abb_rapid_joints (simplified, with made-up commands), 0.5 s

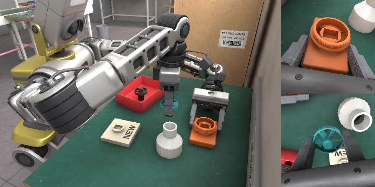R joints 118 37 -92 89 -67 105 -124, 446 -171 970, -1 0 -100, -3 -100 0, 48. L joints 94 -5 -112 30 -2 69 -88, 557 -142 877, -19 -89 -42, -98 21 0, 71. Torso joints 228. Base. Camera 458 -662 1296, -16 84 -51, 99 16 -4
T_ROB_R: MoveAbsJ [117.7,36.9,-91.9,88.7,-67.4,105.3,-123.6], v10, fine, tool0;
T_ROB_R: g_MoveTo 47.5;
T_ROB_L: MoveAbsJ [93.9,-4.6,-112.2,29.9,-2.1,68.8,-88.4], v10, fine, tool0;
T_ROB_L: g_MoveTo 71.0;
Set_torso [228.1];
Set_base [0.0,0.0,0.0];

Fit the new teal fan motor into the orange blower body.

T_ROB_R: MoveAbsJ [112.2,21.4,-94.3,57.1,-74.7,104.5,-141.7], v300, fine, tool0;
T_ROB_R: g_MoveTo 37.5;
T_ROB_L: MoveAbsJ [94.0,-4.7,-112.3,29.9,-2.2,68.7,-88.3], v10, fine, tool0;
T_ROB_L: g_MoveTo 57.4;
